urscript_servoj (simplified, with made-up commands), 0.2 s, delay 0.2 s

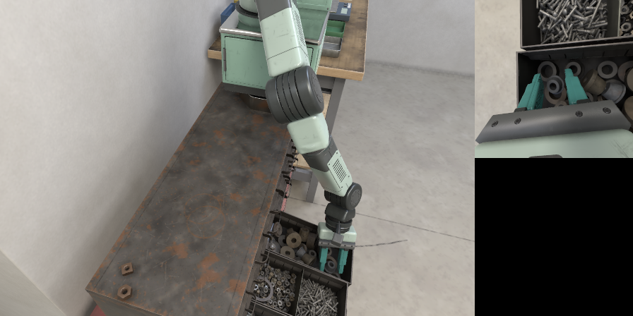R joints -21 114 33 70 36 -45 136, 370 283 0, 46 8 -88, 17 -98 0, 40. Camera 868 161 854, -68 -21 -70, -30 95 0
servoj([-0.3733, 1.9910, 0.5678, 1.2177, 0.6212, -0.7773, 2.3673])
rq_move(145)

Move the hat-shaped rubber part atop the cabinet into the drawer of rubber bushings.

servoj([-0.3350, 1.8954, 0.5770, 1.3802, 0.6182, -0.8478, 2.3892])
